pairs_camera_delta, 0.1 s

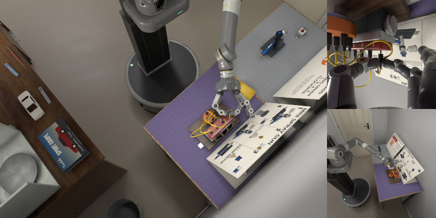R 309 27 1301, 9 99 11, 99 -9 -8, 4, tips 0 -16 159, 30 95 176, 0 10 161, -30 94 176. Base. Camera 1388, -9 -31 -95

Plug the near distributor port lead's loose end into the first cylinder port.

position x=+0 y=+2 z=+6 rotation rx=+0.2 ry=-0.2 rz=+0.0 grip=-4 thumb thumb_x=+0 thumb_y=+12 thumb_z=-7 index index_x=+0 index_y=+0 index_z=+0 middle middle_x=+0 middle_y=-19 middle_z=-12 ring ring_x=+0 ring_y=+0 ring_z=+0
